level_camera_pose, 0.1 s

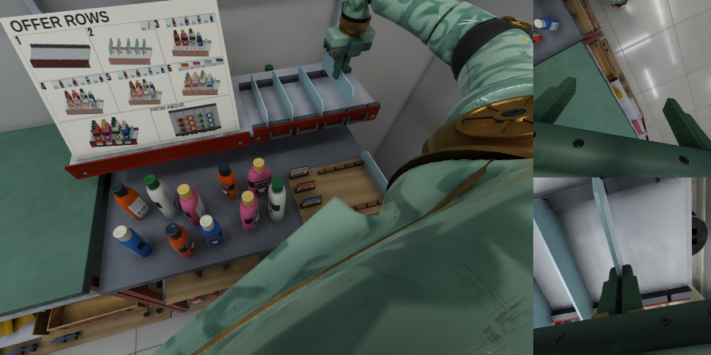R 206 403 623, -1 100 4, 97 0 26, 3. L -474 106 -103, -1 100 0, -40 0 -92, 110. Base. Head -41 56. Camera 1455, 0 83 55, 100 0 0
R551601406499600504597500526003 L381526224499600500460500408110 B500500500 E500500

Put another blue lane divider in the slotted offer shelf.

R551602407499600505597499526000 L382526224
